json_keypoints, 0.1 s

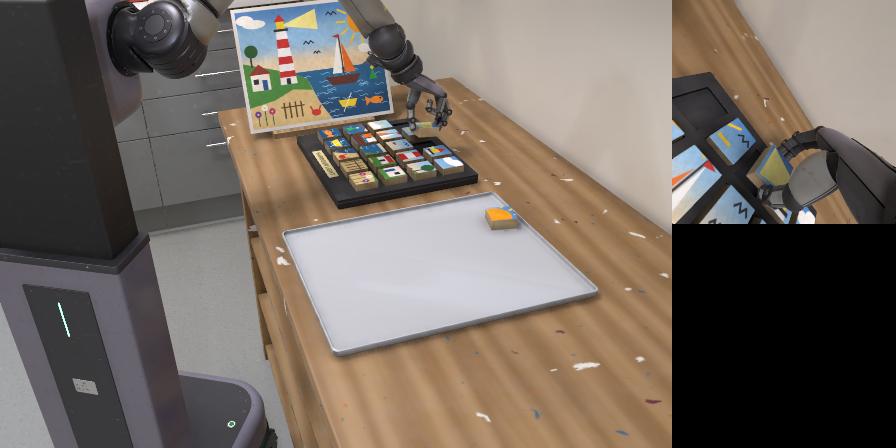R 382 -535 67, -13 3 -99, 51 -85 -9, 39, tips 12 13 104, 20 64 105, 6 65 106, -9 37 47. Base. Camera -925 -725 610, 83 25 -51, 26 -96 -5
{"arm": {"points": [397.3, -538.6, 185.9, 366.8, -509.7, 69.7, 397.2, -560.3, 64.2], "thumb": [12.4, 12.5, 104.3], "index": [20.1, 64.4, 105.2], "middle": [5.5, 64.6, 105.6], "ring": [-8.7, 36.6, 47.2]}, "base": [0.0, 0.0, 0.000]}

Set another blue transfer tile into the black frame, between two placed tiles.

{"arm": {"points": [396.8, -539.3, 176.9, 370.2, -516.9, 60.0, 392.7, -554.4, 56.0], "thumb": [13.4, 25.6, 102.3], "index": [19.6, 58.3, 104.3], "middle": [5.3, 58.3, 104.2], "ring": [-8.7, 36.7, 47.2]}, "base": [-0.2, -0.1, 0.000]}
